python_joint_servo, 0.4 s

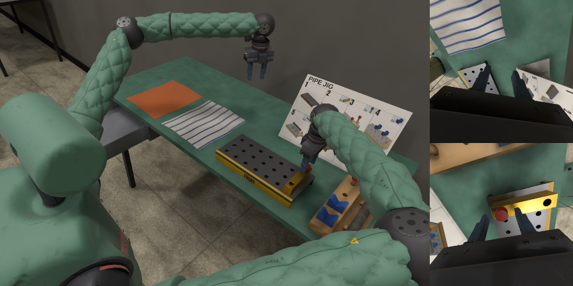R joints 116 26 -114 92 113 -78 134, 826 -42 966, 0 0 -100, -97 -25 0, 56. L joints 127 44 -117 82 115 -93 108, 861 349 1130, 0 0 -100, 96 -27 0, 46. Torso joints 515. Base. Camera 141 -471 1665, 42 64 -64, 85 -52 4
right.servo_j([2.029, 0.446, -1.997, 1.600, 1.976, -1.354, 2.340])
right.gripper.move(0.056)
left.servo_j([2.211, 0.761, -2.036, 1.435, 2.006, -1.627, 1.882])
left.gripper.move(0.046)
torso.move(0.515)
base.move(0.000, 0.000, 0.000)

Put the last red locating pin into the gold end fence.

right.servo_j([2.029, 0.456, -1.993, 1.475, 1.996, -1.411, 2.217])
left.servo_j([2.210, 0.760, -2.036, 1.434, 2.006, -1.626, 1.882])
